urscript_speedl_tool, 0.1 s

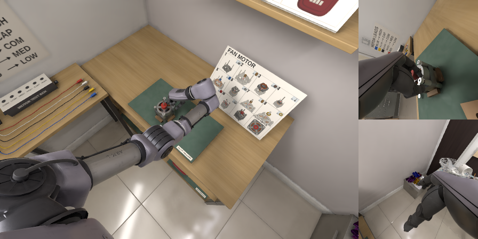R 431 587 -134, 12 94 32, 94 0 -35, 96, tips 15 -12 123, 26 105 124, 5 106 125, -16 106 122, -40 102 103. L -28 730 453, -29 93 -23, 84 13 -53, 10, tips 15 -29 124, 22 -63 126, 5 -43 72, -11 -40 65, -27 -38 58. Base. Head 43 63. Camera 834, 0 89 45, 100 0 0

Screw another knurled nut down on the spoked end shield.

speedl(in_tool([0.000, 0.000, 0.000, 0.00, 0.00, 0.00]), a=5) # right
rq_move(0) # right
set_thumb([0.000, 0.000, 0.000]) # right
set_index([0.000, 0.000, 0.000]) # right
set_middle([0.000, 0.000, 0.000]) # right
set_ring([0.000, 0.000, 0.000]) # right
set_little([0.000, 0.000, 0.000]) # right
speedl(in_tool([-0.001, 0.006, 0.000, 0.00, 0.00, 0.00]), a=5) # left
rq_move(244) # left
set_thumb([0.000, 0.000, 0.000]) # left
set_index([0.000, 0.000, 0.000]) # left
set_middle([0.000, 0.000, 0.000]) # left
set_ring([0.000, 0.000, 0.000]) # left
set_little([0.000, 0.000, 0.000]) # left
set_base([0.000, 0.000, 0.00])
set_head([0.00, 0.00])
